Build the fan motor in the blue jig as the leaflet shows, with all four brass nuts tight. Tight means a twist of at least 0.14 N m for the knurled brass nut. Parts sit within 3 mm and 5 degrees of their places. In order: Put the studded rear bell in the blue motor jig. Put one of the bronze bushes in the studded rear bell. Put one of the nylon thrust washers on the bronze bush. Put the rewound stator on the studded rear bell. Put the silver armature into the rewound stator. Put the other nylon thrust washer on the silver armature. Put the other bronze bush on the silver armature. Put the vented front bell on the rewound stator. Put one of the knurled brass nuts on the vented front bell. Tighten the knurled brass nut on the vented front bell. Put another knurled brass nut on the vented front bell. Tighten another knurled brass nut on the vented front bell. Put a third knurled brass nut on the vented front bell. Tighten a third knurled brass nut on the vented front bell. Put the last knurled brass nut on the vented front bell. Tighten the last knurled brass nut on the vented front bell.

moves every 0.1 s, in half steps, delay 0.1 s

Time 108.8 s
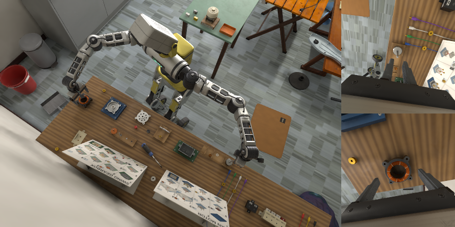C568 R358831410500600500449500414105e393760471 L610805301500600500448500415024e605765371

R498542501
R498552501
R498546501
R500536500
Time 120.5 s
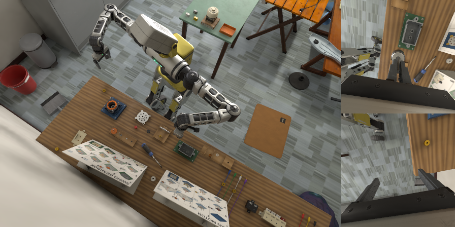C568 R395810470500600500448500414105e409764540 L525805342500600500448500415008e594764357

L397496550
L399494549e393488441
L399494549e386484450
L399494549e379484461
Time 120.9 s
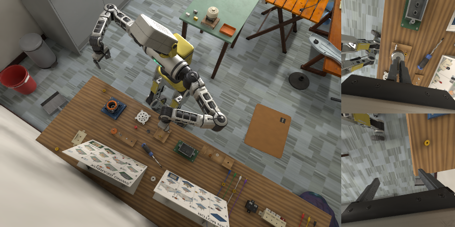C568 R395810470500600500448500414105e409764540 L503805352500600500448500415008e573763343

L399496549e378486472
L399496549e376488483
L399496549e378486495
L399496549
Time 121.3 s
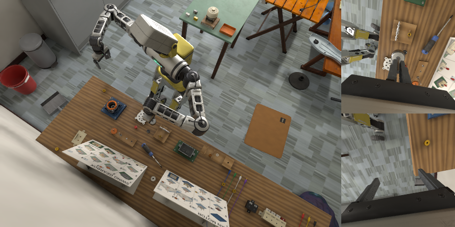C568 R395810470500600500448500414105e409764540 L479804364501600500448500415008e541759336

L399494549
L399492549
L400496549
L399496549
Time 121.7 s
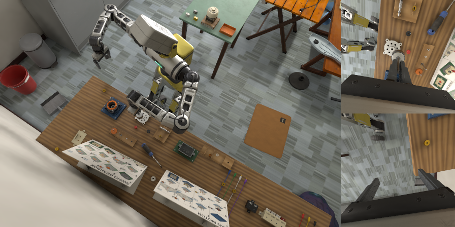C568 R395810470500600500448500414105e409765540 L460804374500600500448500415008e522758339

L398496548
L398496548
L398494548
L398494548
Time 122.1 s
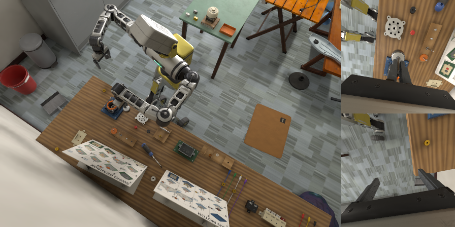C568 R395810470500600500448500414105e409765540 L438803384501600500448500415008e500757349

L400496547
L410508541
L425520534
L453534518
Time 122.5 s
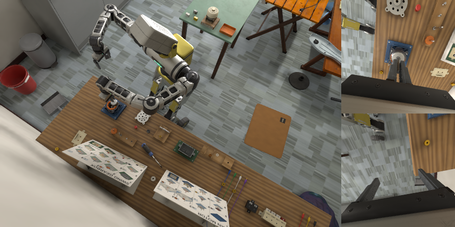C568 R395810470500600500448500414105e409765540 L417803395501600500448500415008e483756366

L480538505
L497526497
hold
hold
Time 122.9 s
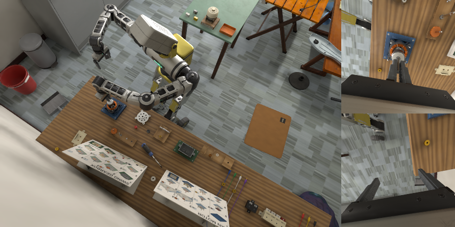C568 R395810470500600500448500414105e409765540 L411811397500600500448500415008e478760372

hold
L499508498
L501520496
L501524497
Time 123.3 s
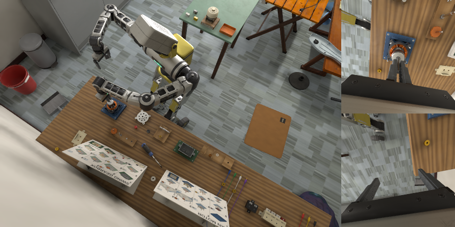C568 R395810470500600500448500414105e409765540 L411812397500600500448500415008e478760371

L500520500
L500516500
L500514500
L500514500
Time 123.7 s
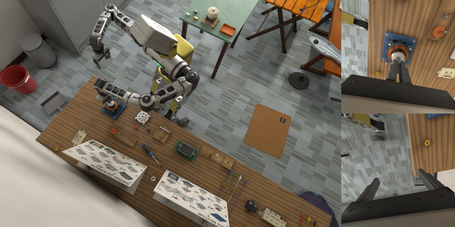C568 R395810470500600500448500414105e409765540 L411817397500600500448500415008e478763371

L500514500
L500514500
L500514500
L500512500
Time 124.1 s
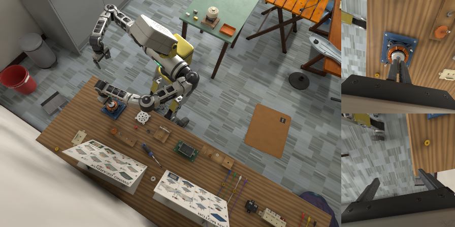C568 R395810470500600500448500414105e409765540 L411821397500600500448500415008e478765371

L500512500
L500512500
L500512500
L500506500
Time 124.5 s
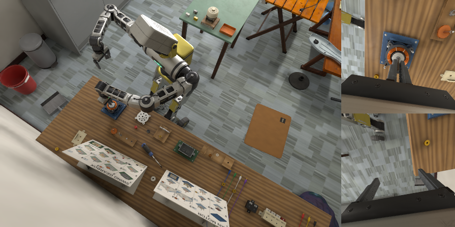C568 R395810470500600500448500414105e409765540 L411824397500600500448500415008e478767371

L500502500500500500516
L500500500
hold
hold
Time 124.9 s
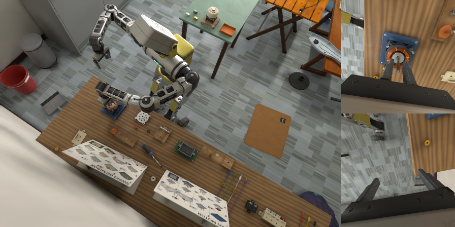C568 R395810470500600500448500414105e409765540 L411824397500600500448500415024e478767371

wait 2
L502476499
L504452499
L520432489
L541430478
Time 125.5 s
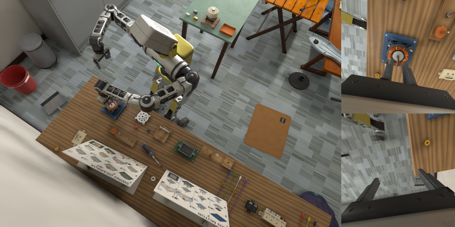C568 R395810470500600500448500414105e409765540 L413815396500600500448500415024e480762369

L568446464
L588470455
L597486450
L599492449
